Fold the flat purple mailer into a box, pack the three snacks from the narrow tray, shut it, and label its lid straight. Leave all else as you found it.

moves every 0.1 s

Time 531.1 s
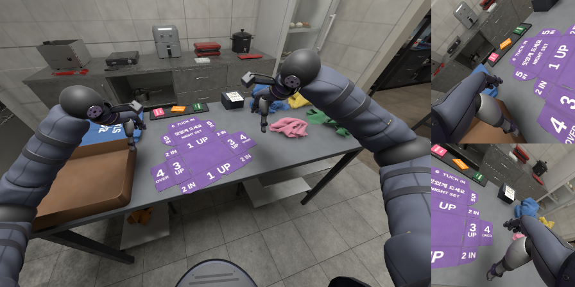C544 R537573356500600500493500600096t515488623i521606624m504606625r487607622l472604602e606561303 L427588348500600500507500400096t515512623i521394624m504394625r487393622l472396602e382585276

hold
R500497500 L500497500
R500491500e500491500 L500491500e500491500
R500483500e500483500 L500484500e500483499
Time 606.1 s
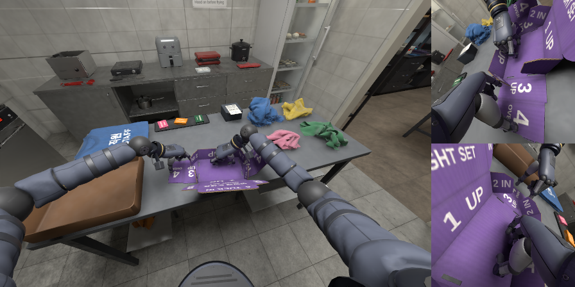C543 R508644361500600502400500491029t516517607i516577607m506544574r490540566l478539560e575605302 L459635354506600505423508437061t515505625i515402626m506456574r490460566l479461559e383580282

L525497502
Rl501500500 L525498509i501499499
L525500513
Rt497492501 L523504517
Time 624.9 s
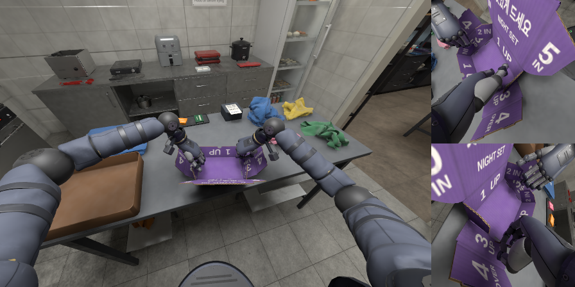C544 R535632361518595524402519502000t518539606i519551607m507544568r490541561l478540555e597599293 L468626347467595497406467492000t564404579i523419605m505416611r487421606l469431591e401569299

L499480496500501500500
L497486490500504500500
R500500500 L495491485500505500500
L496496489500503500500
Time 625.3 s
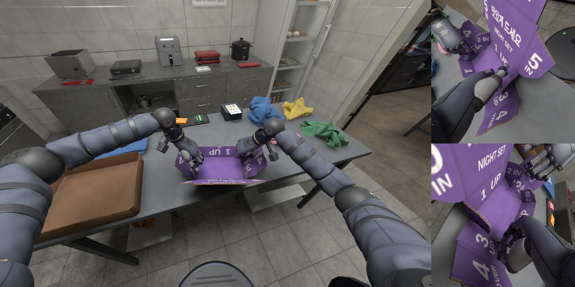C544 R535632361518595525402519501000t518539606i519551607m507544568r490541561l478540555e597599293 L466620343467595499406467497000t564404579i523419605m505416611r487421606l469431591e397566298

hold
hold
hold
hold
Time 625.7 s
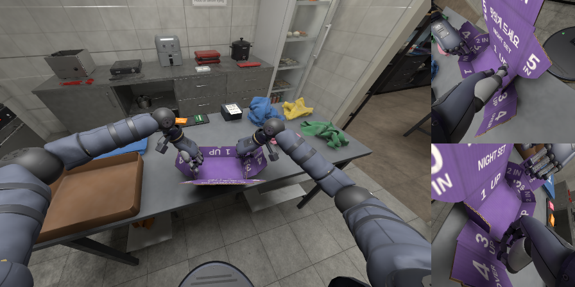C544 R535632361518595524402519502000t518539606i519551607m507544568r490541561l478540555e597599293 L466620342467595499406467497000t564404579i523419605m505416611r487421606l469431591e397566297

R500490498i500499499
R500481499
R500482507
R501487515500501500500
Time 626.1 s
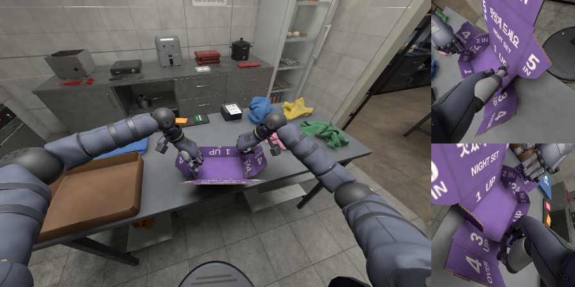C544 R535625363518595525402519502000t518539606i519551607m507544568r490541561l478540555e597597295 L466620342467595499406467497000t564404579i523419605m505416611r487421606l469431591e397566297

R501493521
R501497522
R501504514
R501509505
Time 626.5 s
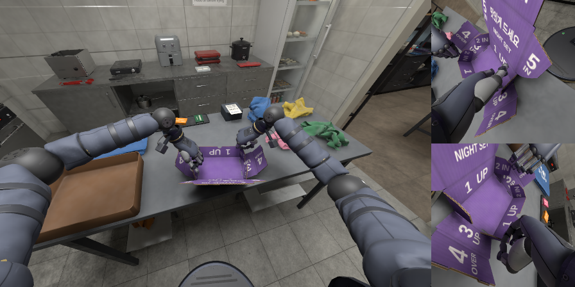C544 R535626370519595524402519502000t518539606i519551607m507544568r490541561l478540555e593595299 L466620342467595499406467497000t564404579i523419605m505416611r487421606l469431591e397566297

R500508497
R500505493 L500500500
R500504492 L500503501500501500500
R500504492 L501506502
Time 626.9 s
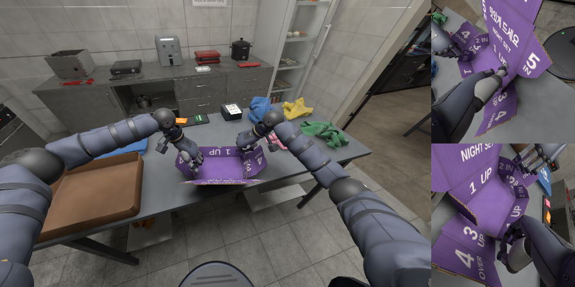C544 R535628367519595524402519502000t518539606i519551607m507544568r490541561l478540555e594596297 L466621343467595499405467498000t564404579i523419605m505416611r487421606l469431591e397566297

R500505492 L502507501
R501506493 L501506500
R500504495i500499500
R500502499
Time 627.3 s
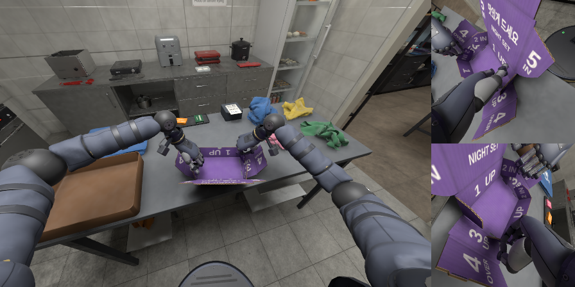C544 R535629365519595525402519502000t518539606i519551606m507544568r490541561l478540555e596598295 L467623343467595499406467498000t564404579i523419605m505416611r487421606l469431591e398567298

hold
hold
R500504501 L500501500
R500506501 L500502500
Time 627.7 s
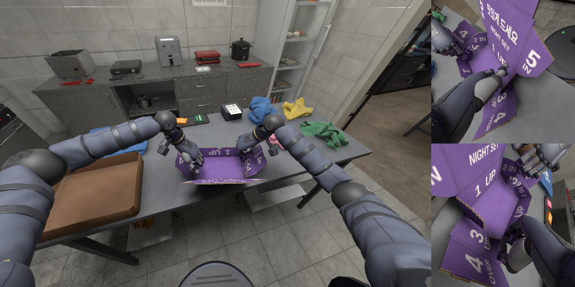C544 R535630365519595525402518502000t518539606i520550606m507544568r490541561l478540555e595598295 L467624343467595499405467498000t564404579i523419605m505416611r487421606l469431591e398568298

R500507501 L500503501
R500506501i500500501 L500504501
R500506501t500501500 L500504504e502498502
L501504508
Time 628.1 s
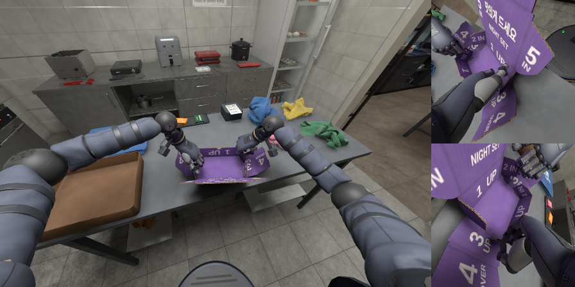C544 R535631366518595525402518502000t518538606i520550606m507544568r490541561l478540555e595598296 L467625344467594499406467498000t564404579i523419605m505416611r487421606l469431591e398567298

Ri500501501 L501504511
L501505511
L501506510
Rt500501499 L501506509
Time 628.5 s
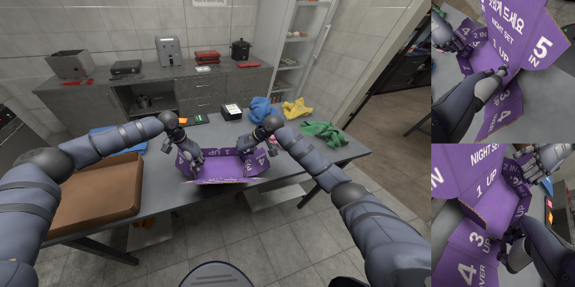C544 R535631365518595525402518502000t518538606i520550606m507544568r490541561l478540555e595598295 L467627348467595499405467498000t564404579i523419605m505416611r487421606l469431591e401568300

L501506509
L501507509
L501508508
L501507507
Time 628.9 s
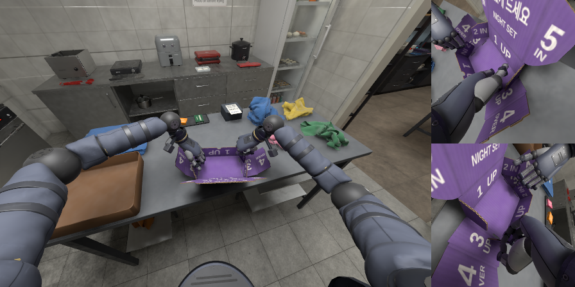C544 R535631365518595525402518502000t517538605i520550606m507544568r490541561l478540555e595598295 L468630352468595499405468498000t564404579i523419605m505416611r487422605l469431591e403570301

L500505505
hold
Rt500502500 Lr499499501
Lr499499502
R499499500
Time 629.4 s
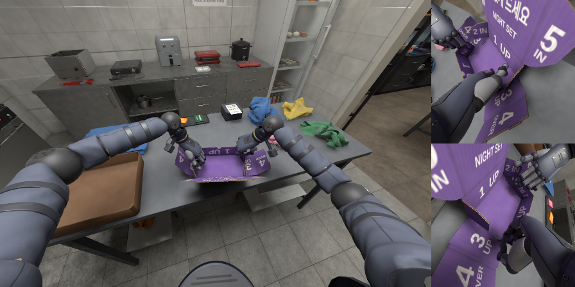C544 R535632365519595525402519502000t517538606i520550606m507544568r490541561l478540555e595598295 L468630352468595500405468498000t564404579i523419605m505416611r487423605l469431591e404570301

R498489500t500498500i499505501m500500501r500500501l501500501
R494479499499500500500t500493500i499511501m500500504r500500502l500500502 Lr499498502
R485480496494499503500t500490501i498514501m500500502
R476486494490498506500t500491501i498512501m500500502r500500502 Lr499497502
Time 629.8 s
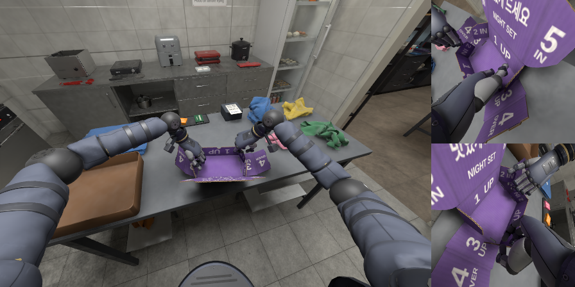C544 R532625364517596521401517501004t517533606i519560607m507543571r490541563l478540557e593596298 L468630352468595500405468498000t564404579i523419605m505416611r487423606l469431591e404570301

R471493493487498508500i499506500m500500503r500500502l500500502 Lr499497501
R468500493486498508500t500498500r500500502 L499501501
R468514493489498507500r500500502 L499493501
R469526493493499506500l500499501 L499485501
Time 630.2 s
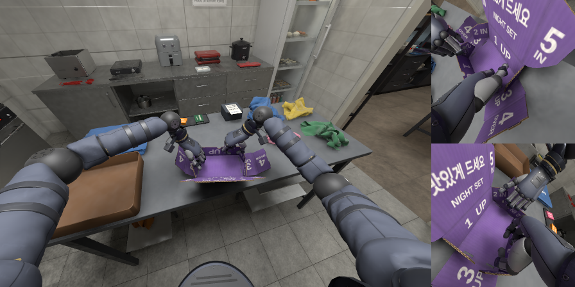C544 R518626360505600503400505496012t517528606i518566608m507543574r490541565l478540559e584598302 L468629352468595500405468498000t564404579i523419605m505416611r486421607l469431591e404570301

R477532495497499504500i500499500 L496481498
R487532497t500501500 L491483494r501501499
R494529498500500501500l501500500 L482489490500499500500r501502499
R498526499 L475497488500498500500
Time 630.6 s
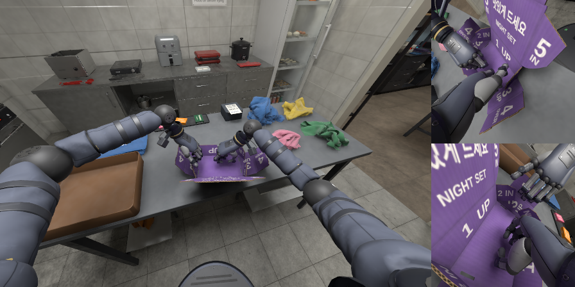C544 R511640358501600499400501495011t517528606i518565608m507543574r490541566l478539559e578603300 L463622350468595500405468497000t564404579i523419605m505416611r487421606l469431591e399567299

R501522500 L475505489499498500500e479497486
R503518500 L480510491e484500488
R504511500 L490515495
R504511500t500501500i500499501 L498519499
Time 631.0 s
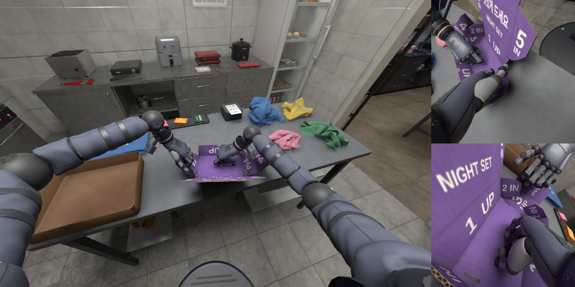C544 R511645359500600501400500495010t517529605i518565606m507543574r490541566l479539559e578605299 L455626347468595499405468496000t564404579i523419605m505416611r487422606l469431591e393568295

Rt500503499i500497500m500500498r500500498l500500498 L501514502
Rt501506499i501494499m500500497r500500497
Rm500500497l501500497
Rm500500497r500500497
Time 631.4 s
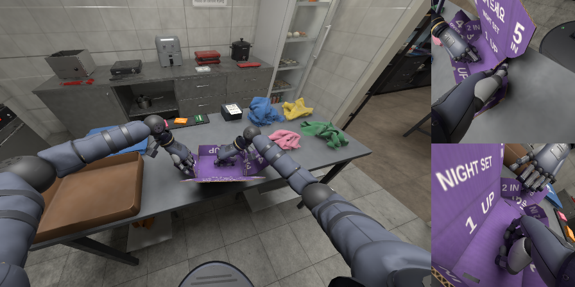C544 R511645359500600500400500495005t518533604i518562604m507543571r490541563l479539557e578605299 L455630346468595498405468496000t564404579i523419605m505416611r487422606l469431591e393569294

Ri500498501m500500497r500500497l501500498
Rt500500501i499499502m500500497l500500498
Rt500498502i499501503m500500497r500500497l500500498 L500501503
Rt500497502i499502503m500500497l500500498
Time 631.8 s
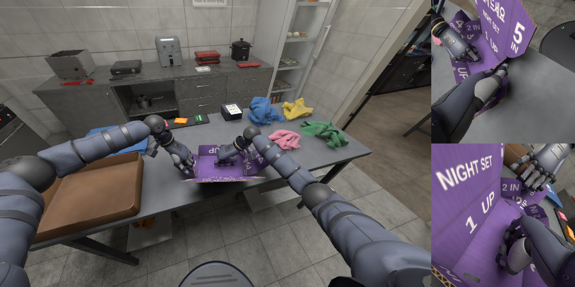C544 R511645359500600500400500495002t518535603i519561604m507544568r491540560l479540555e578605299 L455629347468595498406468496000t564404579i523419605m505416611r487422606l469431591e393569294

Rt500496502m500501499r499501499l500501499
Ri499503503m500500501r499501501l500501501
Rm500500503r500501502l500500502
Rt500496503m500500503r500500503l500499502
Ri499504504m500500503l500499502 L504502501
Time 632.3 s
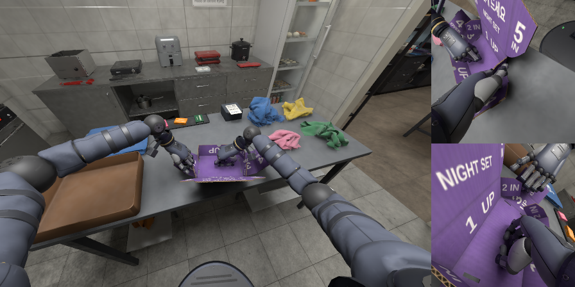C544 R511645359500600500400500495003t518534603i519561604m507544569r490541561l479540555e578605299 L455630347468595498405468496000t564404579i523419605m505416611r487422606l469431591e393569294

Rm500500503r500499502l500500502 L512505499
Rr500500502 L517505500500501500500
Rl501500502 L519501503
Rm500500501r500500502 L519499504
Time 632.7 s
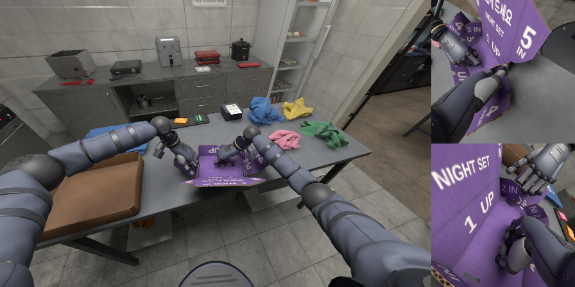C544 R511645359500600500400500495004t518534604i519561604m507544572r490541563l478540557e578605299 L461631347468595499405468497000t564404579i523419605m505416611r487422606l469431591e397570297

L519499503
L512498502
Rm500500501 L501494502
L496488502500501500500
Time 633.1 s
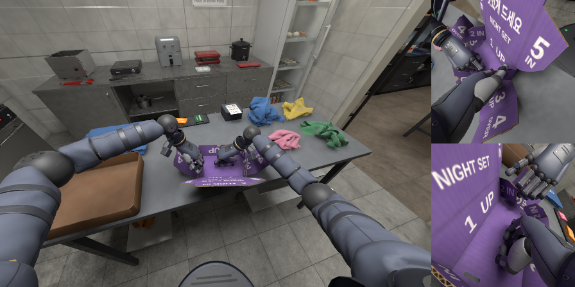C544 R511645359500600500400500495004t518534604i519561604m507543572r490540565l479539558e578605299 L466629347468595499405468497000t564404579i523419605m505416611r487422606l469431591e400570299

L497483502500503500500
L500482500500505500500
L500484497500507500500e498489501
R502504499 L500489498500507500500
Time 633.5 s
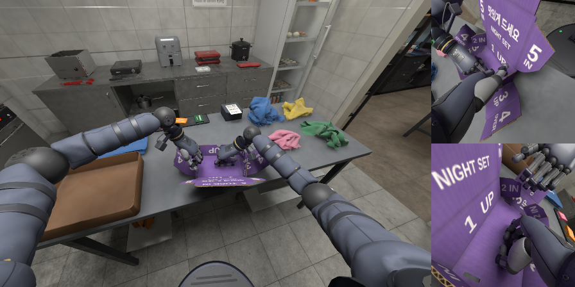C544 R511645359500600500400500495004t518534604i519561604m507543573r490540565l479539558e578605299 L465621347468595502405468504000t564404579i523419605m505416611r487422606l469431591e399566299

R500495498 L500495500
R501482500
R504466504500501498500t500498501m499500502r500500501l500500501
R510458506501501497500i500501500
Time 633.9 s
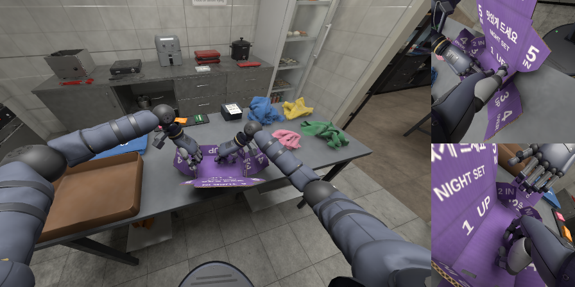C544 R512637358502600500400502495009t518530606i518564608m507543573r490540565l479539559e579602300 L465620346468595502406468506000t564404579i523419605m505416611r487422606l469431591e399565298

R514459508502501497500t500499500
R521468512504501497500
R530481517507500498500
R536489521509500499500
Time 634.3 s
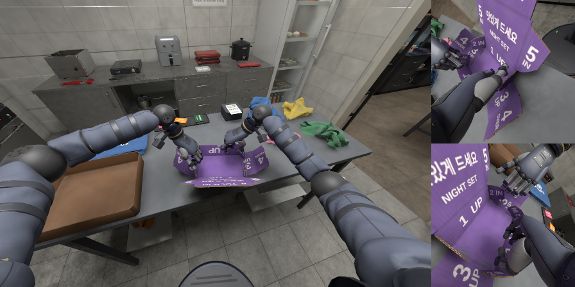C544 R521623364506600507400506497010t518529606i518565608m506543575r490540566l479539559e584596303 L465620346468595502406468506000t564404579i523419605m505416611r487422606l469431591e399565298

R537492521510500500500
R529494516508500500500
R514498507504500499500
R502500502
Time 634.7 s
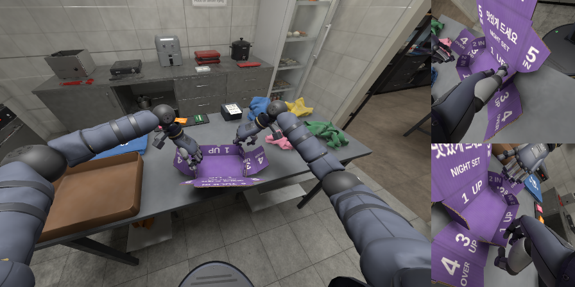C544 R533621372506598517400507498010t518529606i518565608m506543575r490540566l479539559e590594301 L465620346468595502406468506000t564404579i523419605m505416611r487422606l469431591e398565299

hold
hold
hold
hold
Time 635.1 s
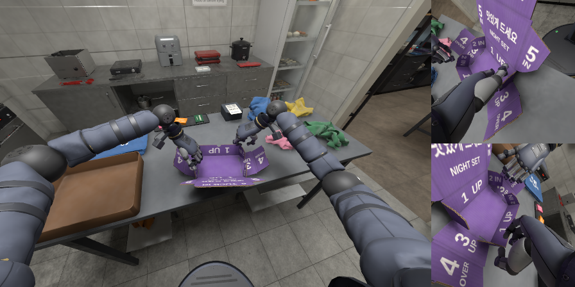C544 R533621372507598518400507498010t518529606i518565608m506543575r490540566l479539559e590593302 L465620346468595502406468506000t564404579i523419605m505416611r487422606l469431591e399565298

L500499498
hold
hold
hold
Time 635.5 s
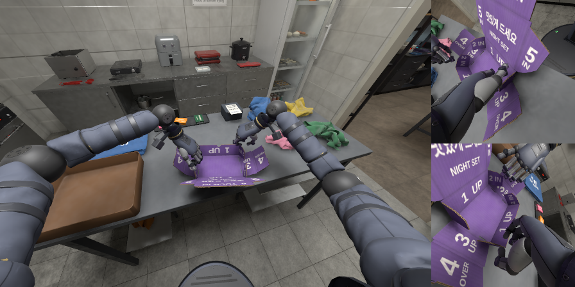C544 R533621372507598518400507498010t518529606i518565608m506543575r490540566l479539559e590593302 L465620346468595502406468506000t564404579i523419605m505416611r487422606l469431591e398565298

R499509500 L500504498
R498517500 L500507496
R499519500 L499508497
R499516500 L499506499
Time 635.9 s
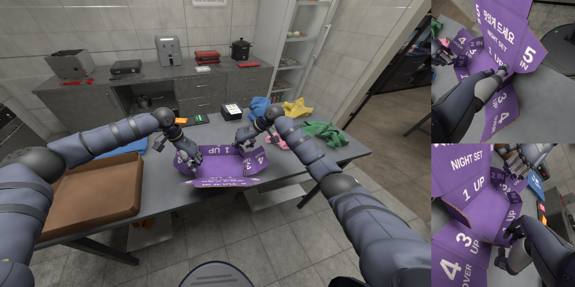C544 R533627372507598517400507498010t518529606i518565608m506543575r490540566l479539559e589596301 L465622345468595502406468506000t564404579i523419605m505416611r487422606l469431591e398566298

R499513500 L500504500
R500511500 Lm500499500
hold
R500502500 Lm500497501
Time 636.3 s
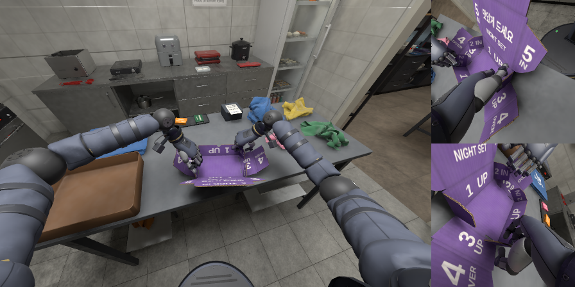C544 R532631372507598517400507498010t518529606i518565608m506543575r490540566l479539559e589597300 L465623345468595503405468506000t564404579i523419605m505418610r487422606l469431591e398567298

hold
Lm499497501
Rt500504500i500496500 Lm499497501
Rt500505500i500495500 Lm500497501
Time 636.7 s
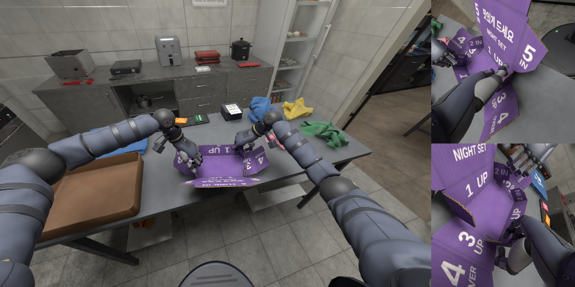C544 R532631372507598518400507498008t518531606i518564608m506543575r490540566l479539559e589597300 L465623345468595502405468506000t564404579i523419605m504416611r487422606l469431591e398567298

Ri500495500
Ri501495500
Ri501495500
Rt500501500i501495500
